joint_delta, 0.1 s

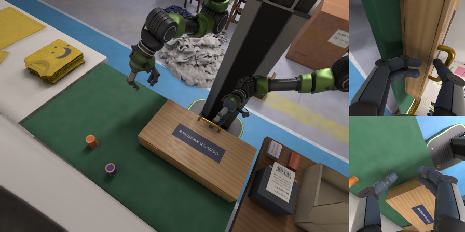R joints 9 -14 127 -11 -74 -164, 419 -294 137, 0 -1 -100, -91 42 0, 42, tips 0 -30 145, 12 30 147, -12 29 146. L joints -71 -25 90 -107 -66 -61, 354 18 28, 80 -14 -59, 58 -11 81, 33, tips 0 67 145, 12 17 120, -12 17 119. Torso joints 693. Base. Camera 789 18 677, -49 -21 -84, -53 84 9

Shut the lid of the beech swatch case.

R500500500500500500499t500500500i500500500m500500500 L491498503507493496502t500501500i500500500m500500501 B500500500
